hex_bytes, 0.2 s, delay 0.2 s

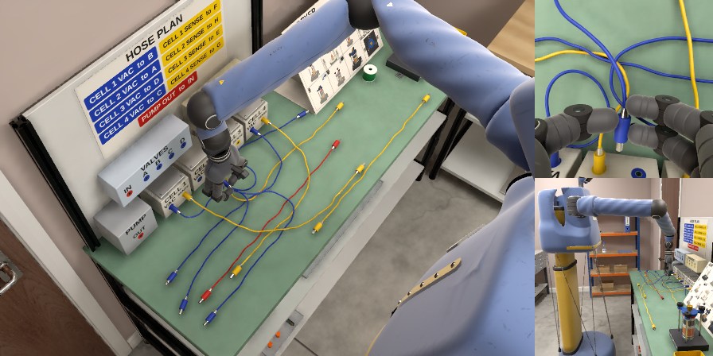R -105 1264 817, 8 99 8, -62 11 -78, 7, tips 0 -17 158, 15 11 160, -15 15 160. Base. Camera 1319, 0 83 56, 100 0 0

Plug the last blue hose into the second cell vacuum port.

74783088B800800800FFF800800800800800800800800800800800800
